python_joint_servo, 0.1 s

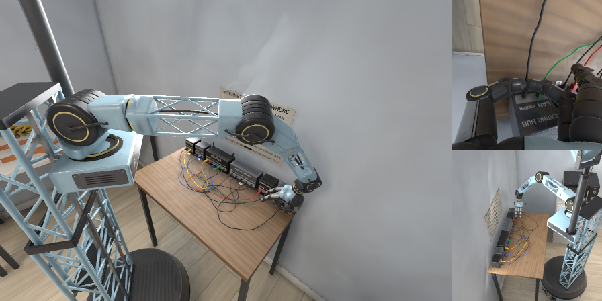R joints 15 84 21 61 -9 51 -136, 819 10 36, -19 27 -94, -64 69 33, 0, tips 0 -13 159, 30 94 176, 0 8 160, -30 95 176. Torso joints 770. Base. Camera 323 -640 881, 22 81 -55, 97 -23 5
arm.servo_j([0.262, 1.464, 0.360, 1.058, -0.162, 0.885, -2.368])
arm.gripper.move(0.000)
arm.move_thumb(0.000, -0.013, 0.159)
arm.move_index(0.030, 0.094, 0.176)
arm.move_middle(0.000, 0.008, 0.160)
arm.move_ring(-0.030, 0.095, 0.176)
torso.move(0.770)
base.move(0.000, 0.000, 0.000)

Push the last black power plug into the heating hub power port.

arm.servo_j([0.276, 1.458, 0.379, 1.077, -0.156, 0.845, -2.384])
arm.move_thumb(0.000, -0.008, 0.155)
arm.move_middle(0.000, 0.001, 0.156)
arm.move_ring(-0.030, 0.095, 0.177)
